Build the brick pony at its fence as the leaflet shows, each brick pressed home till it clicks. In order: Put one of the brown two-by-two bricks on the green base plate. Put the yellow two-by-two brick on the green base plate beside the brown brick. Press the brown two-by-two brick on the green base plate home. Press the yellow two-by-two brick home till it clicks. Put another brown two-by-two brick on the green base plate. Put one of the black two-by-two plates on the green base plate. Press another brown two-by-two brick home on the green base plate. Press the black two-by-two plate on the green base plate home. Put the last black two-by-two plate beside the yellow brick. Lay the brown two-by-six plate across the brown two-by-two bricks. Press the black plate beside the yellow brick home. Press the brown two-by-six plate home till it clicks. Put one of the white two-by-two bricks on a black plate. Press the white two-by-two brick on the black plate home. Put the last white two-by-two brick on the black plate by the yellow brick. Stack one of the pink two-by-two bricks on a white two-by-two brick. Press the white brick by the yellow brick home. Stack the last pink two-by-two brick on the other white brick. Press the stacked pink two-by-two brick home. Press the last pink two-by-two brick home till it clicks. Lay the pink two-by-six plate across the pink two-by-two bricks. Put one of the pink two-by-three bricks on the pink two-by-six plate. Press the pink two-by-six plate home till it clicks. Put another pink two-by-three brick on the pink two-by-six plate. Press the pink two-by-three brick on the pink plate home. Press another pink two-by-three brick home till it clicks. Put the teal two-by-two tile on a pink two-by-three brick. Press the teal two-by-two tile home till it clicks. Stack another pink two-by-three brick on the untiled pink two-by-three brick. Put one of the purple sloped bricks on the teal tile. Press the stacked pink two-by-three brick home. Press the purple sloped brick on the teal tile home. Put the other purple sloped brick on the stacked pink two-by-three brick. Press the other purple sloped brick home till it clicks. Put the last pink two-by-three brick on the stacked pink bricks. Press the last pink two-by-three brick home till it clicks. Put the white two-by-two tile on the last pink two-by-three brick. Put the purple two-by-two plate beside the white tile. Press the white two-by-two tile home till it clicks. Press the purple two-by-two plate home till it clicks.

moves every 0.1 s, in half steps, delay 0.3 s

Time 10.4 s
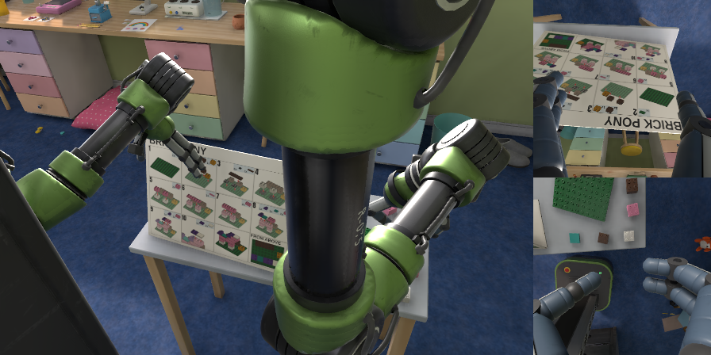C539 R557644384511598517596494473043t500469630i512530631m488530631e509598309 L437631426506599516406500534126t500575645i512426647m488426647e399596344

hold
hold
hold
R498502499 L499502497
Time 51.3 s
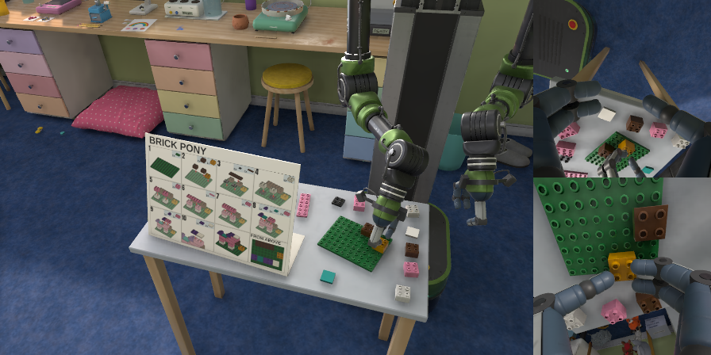C539 R562701426500600500559500581016t500484630i512517631m488517631e556643526 L614687433500600500497500400043t500530629i512470631m488470631e666644519

Rt500505500i500495500m500495500
R500502500t500505500i500495500m500495500
Rt500504500i500495500m500495500
R500504500t500501500i500499500m500499500
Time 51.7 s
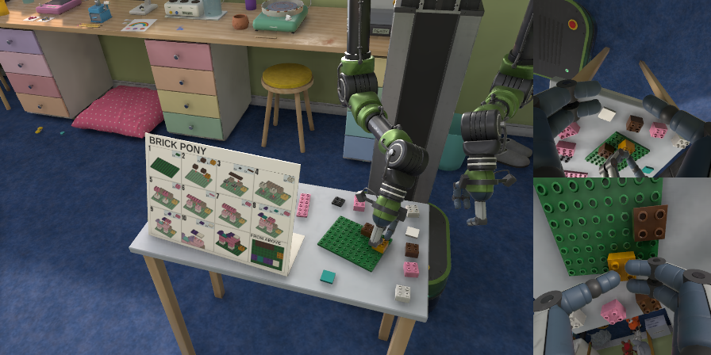C539 R562701427500600500559500581004t500490629i512511631m488511631e556643526 L614687433500600500497500400043t500530629i512470631m488470631e666644519

R501510503t500503499i500498499m500498499
R500516504t500505497i500496498m500496498
R500520504t500506496i500495497m500495497
R499524506i500496498m500496498
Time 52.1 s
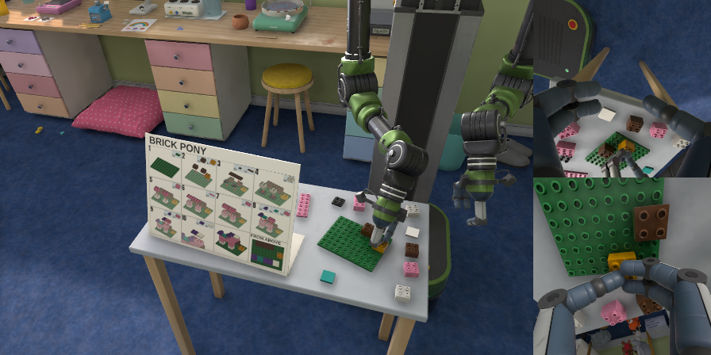C539 R562702426500600500559500581000t500494629i512507631m488506631e556643526 L614687433500600500497500400043t500530629i512470631m488470631e666644519

R498526508
R498526508
hold
R496524507t500503499
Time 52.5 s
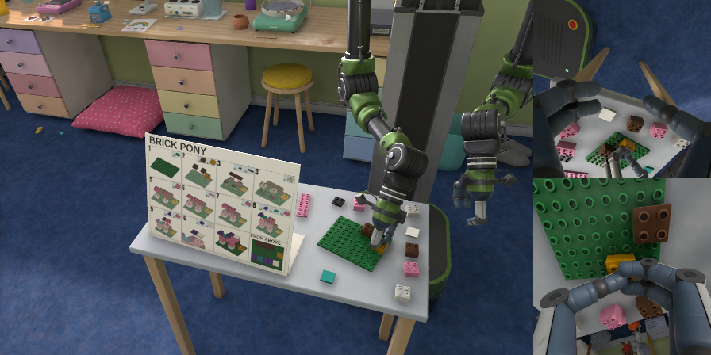C539 R562704427500600500559500581000t500497627i512504628m488504628e556643526 L614687433500600500497500400043t500530629i512470631m488470631e666644519

hold
Ri500499502
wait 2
R496504502
R498484499
R498474499
R496468502m500498500
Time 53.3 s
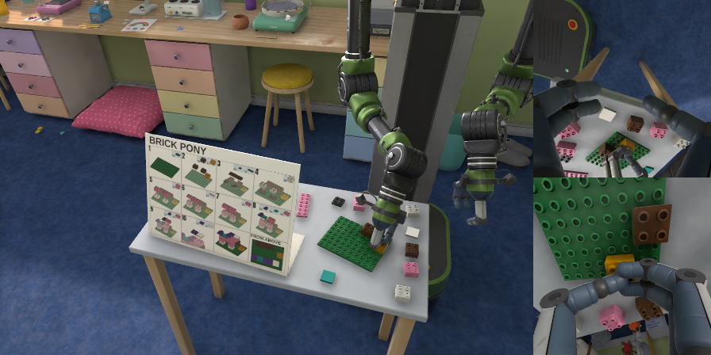C539 R562704427500600499559501581000t500497626i512503626m488503627e556643526 L614687433500600499497499400043t500530629i512470631m488470631e666644519

R475472520500506500500t500496500i500504501m500504501
R449480540500512500500t500483502i500515502m500515502
R422488559500520500500t500476502i500524502m500524502
R404490569500524500500t500478502i500520501m500520501
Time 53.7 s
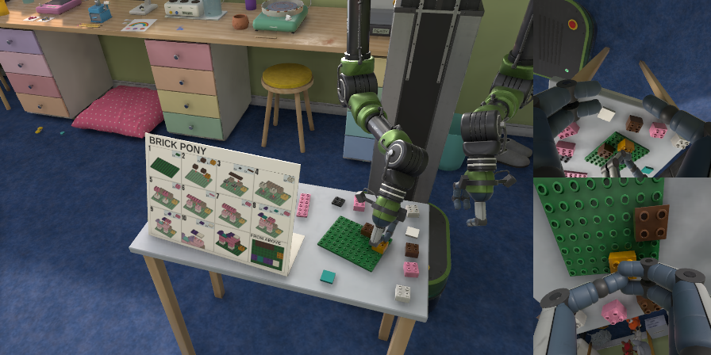C539 R561700427500600500559500581000t500497628i512505629m488504629e556644526 L614687433500600500497500400043t500530629i512470631m488470631e666644519

R395492577500526500500t500487500i500513500m500513500
R392490578499528502500
R391490580499528502500
R393490581499528502500t500499500
